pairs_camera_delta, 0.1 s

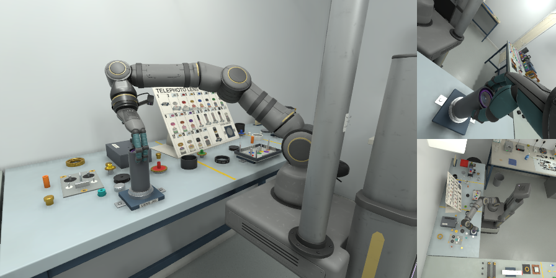R -175 39 562, -2 96 27, 49 25 -84, 43, tips 13 10 105, 20 66 105, 5 65 105. Base. Camera 314, 2 -96 -27

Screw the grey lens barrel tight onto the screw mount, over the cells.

position x=+0 y=+0 z=+1 rotation rx=+0.0 ry=+1.2 rz=+0.3 grip=-18 thumb thumb_x=+2 thumb_y=+36 thumb_z=-10 index index_x=-2 index_y=-18 index_z=-4 middle middle_x=+0 middle_y=-18 middle_z=-6 | base forward=+0 left=+0 turn_left=+0.0
